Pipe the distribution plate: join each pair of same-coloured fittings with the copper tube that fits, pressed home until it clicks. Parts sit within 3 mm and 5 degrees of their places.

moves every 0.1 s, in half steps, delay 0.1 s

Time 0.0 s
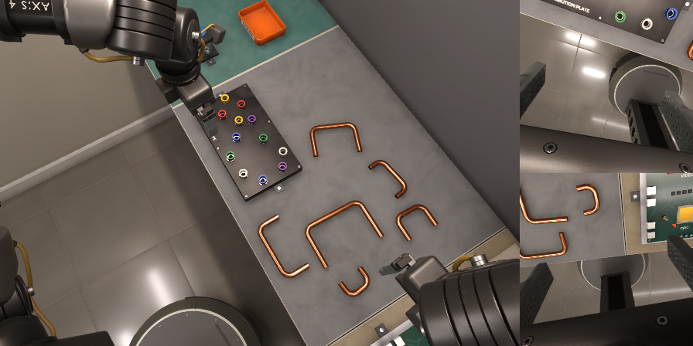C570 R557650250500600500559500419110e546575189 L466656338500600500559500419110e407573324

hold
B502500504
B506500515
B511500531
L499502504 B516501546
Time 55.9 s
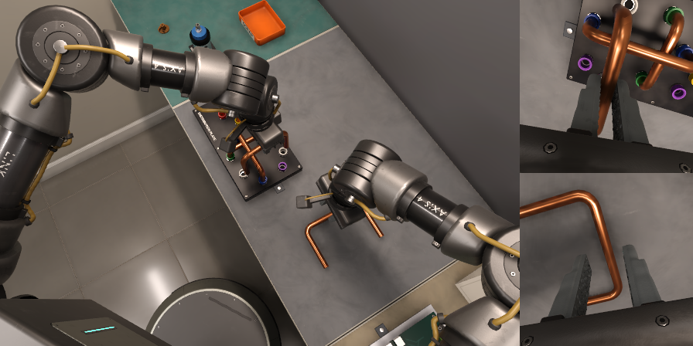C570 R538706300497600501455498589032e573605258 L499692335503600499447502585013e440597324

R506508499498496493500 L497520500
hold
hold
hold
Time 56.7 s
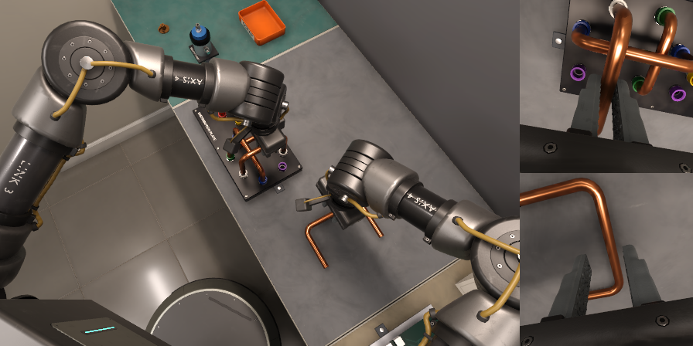C570 R539707300500600500453500588032e572606259 L499695335500600500449500586013e443598323

R485532493 L498508499
R482548491 L500508500500500500500
R486558492 L500506500
R493556497 L500506500
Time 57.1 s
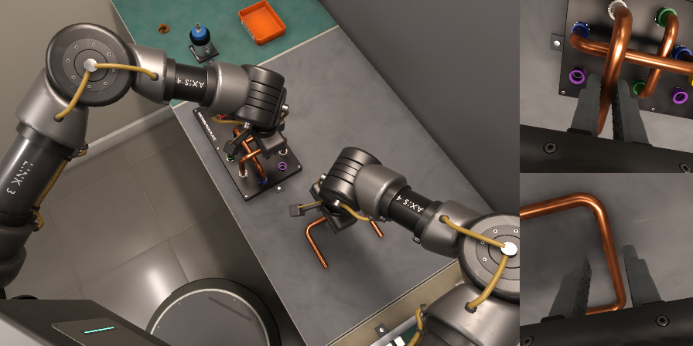C570 R536715298500600500453500588032e571610261 L499697335500600500449500586013e443600323

R497550500 L500506500
R500542500502500501468 L500506500
R501528498 L500504500
R500512500 L498504499
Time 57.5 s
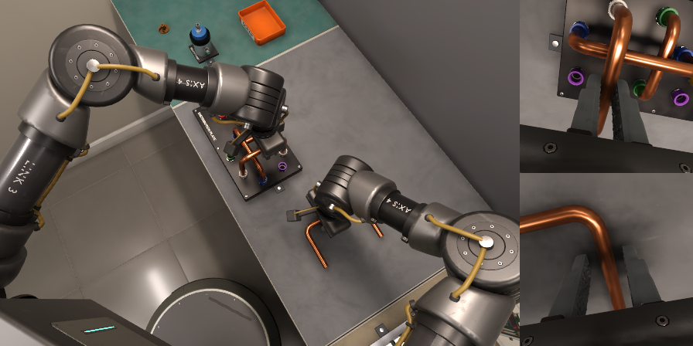C570 R535725298500600500453500588032e571619263 L499698335500600500449500586013e443601323

hold
hold
hold
hold
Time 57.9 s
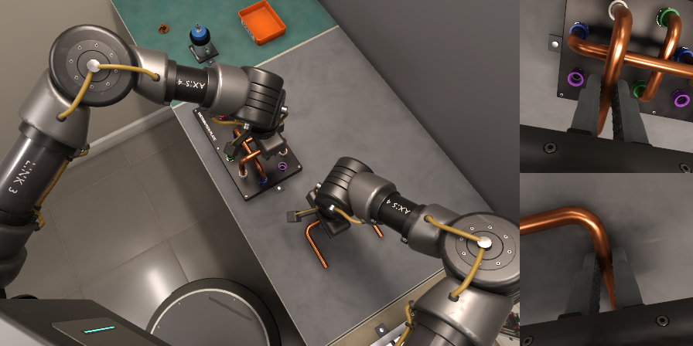C570 R535725298499600500453499588013e571620263 L498699335500600500449500586013e443601323

hold
L500506500
L500512500
L500516500
L500516500
L500520500
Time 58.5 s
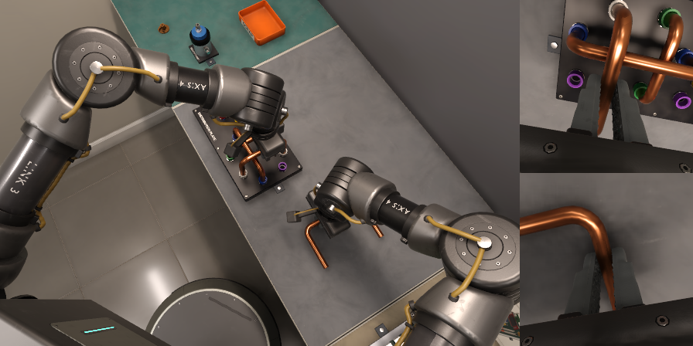C570 R535725298499600500453499588013e571620263 L498700335500600500449500586013e444602323

L500524500
hold
hold
hold
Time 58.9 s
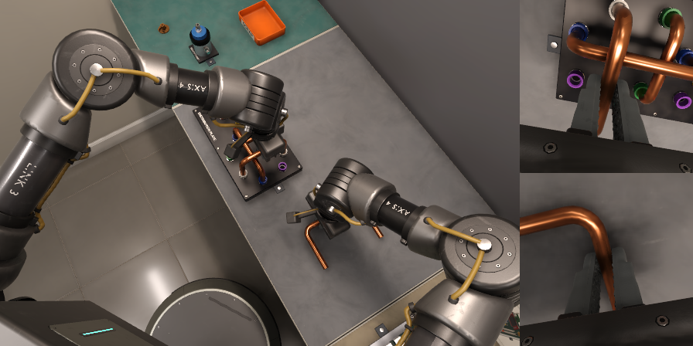C570 R535725298499600501453499588013e571620263 L499700335500600501449500586013e444602323

hold
R502492501 L498510499
R500480503 L498500499
R496460505503498505500e510466487 L498498499
R489442504507494511500 L498496499500500500511
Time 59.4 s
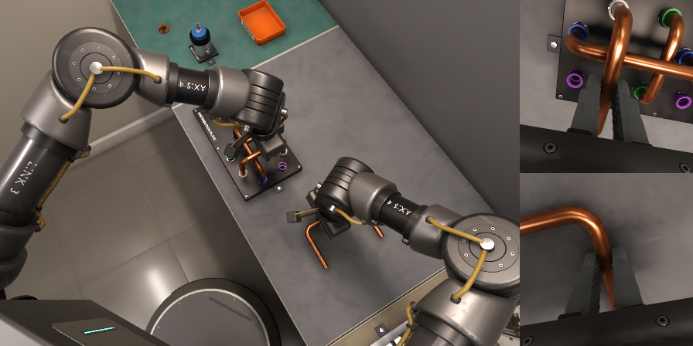C570 R535724298499600500453499588013e571619263 L499700335500600501449500586013e443602323

R477428507516490518500
R463426511521486525500
R455426515525484530500
R451428520528482532500
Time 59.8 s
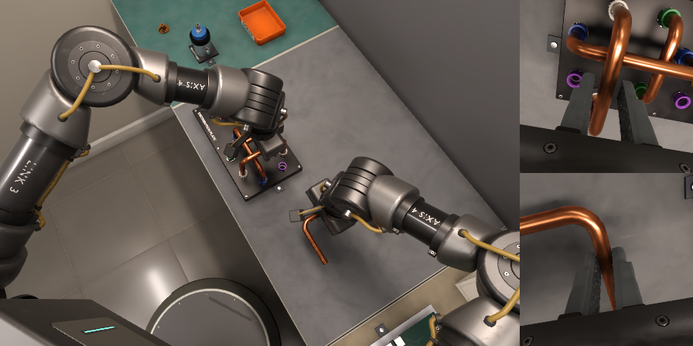C570 R531710300487599510448485584013e578611255 L498700335500600501449500586024e443602323

R451432520529484534500
R451434520531484532500e540504450 L500498500
R449436518532484531500 L500482500
R449436518533484529500 L501460498498498499500
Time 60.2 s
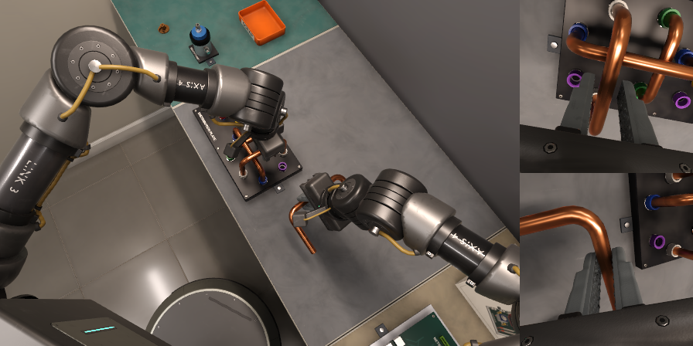C570 R520696304463589527446456571013e587610245 L498700335500600500449500586024e443602323

R448434517535486530500 L501426493493490492500
R448432517536488529500 L498400486487482484506
R449434516533488526500 L496390476479474478500e417446521
R449434518531490525500 L492388471474468474500e403456525
